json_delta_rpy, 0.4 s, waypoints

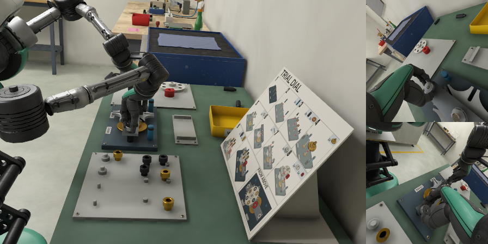R 545 -85 58, -2 -1 -100, -36 93 -1, 22, tips 14 27 124, 24 64 125, 7 66 125, -10 41 61, -21 40 55. L 549 171 57, 0 1 -100, -45 -89 -1, 23, tips 15 -28 124, 24 -66 126, 6 -65 125, -10 -41 61, -21 -40 55. Base. Camera 575 -1062 505, 11 91 -40, 99 -9 9

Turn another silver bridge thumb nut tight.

{"right": {"position": {"x": -0.4, "y": -0.2, "z": -0.8}, "rotation": {"roll": 0.3, "pitch": -0.2, "yaw": -49.5}, "grip": 0.08, "thumb": {"thumb_x": 4.2, "thumb_y": 17.2, "thumb_z": -5.0}, "index": {"index_x": -1.0, "index_y": -7.0, "index_z": -2.0}, "middle": {"middle_x": -0.2, "middle_y": -9.1, "middle_z": -3.1}, "ring": {"ring_x": 0.1, "ring_y": 0.9, "ring_z": -3.8}, "little": {"little_x": -0.3, "little_y": 1.0, "little_z": -3.4}}, "left": {"position": {"x": 0.0, "y": -1.2, "z": 0.7}, "rotation": {"roll": -0.5, "pitch": 0.2, "yaw": -49.3}, "grip": 0.08, "thumb": {"thumb_x": 2.0, "thumb_y": -17.1, "thumb_z": -5.0}, "index": {"index_x": -1.4, "index_y": 9.3, "index_z": -2.1}, "middle": {"middle_x": -1.0, "middle_y": 6.8, "middle_z": -2.8}, "ring": {"ring_x": 0.0, "ring_y": -0.9, "ring_z": -3.7}, "little": {"little_x": -0.3, "little_y": -0.9, "little_z": -3.4}}, "base": {"forward": 0.0, "left": 0.1, "turn_left": 0.0}}
